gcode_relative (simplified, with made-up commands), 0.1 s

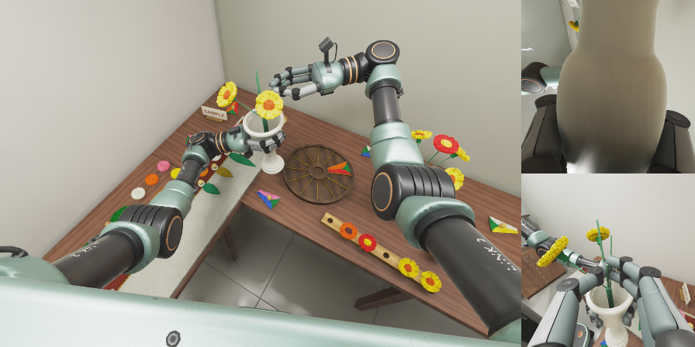R 607 26 446, -25 95 -19, 97 23 -10, 0, tips 0 -3 145, 12 5 146, -12 6 146. L 595 12 327, 13 -94 32, 99 13 -1, 42, tips 0 34 143, 12 -22 143, -12 -29 144. Base. Camera 126 8 823, 54 6 -84, 12 -99 0

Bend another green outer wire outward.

T1 G91 G1 X-0.5 Y0.1 Z-0.2 A0.0 B0.0 C0.0 S0.3
T2 G91 G1 X0.0 Y0.0 Z0.0 A0.0 B0.0 C0.0 S27.7
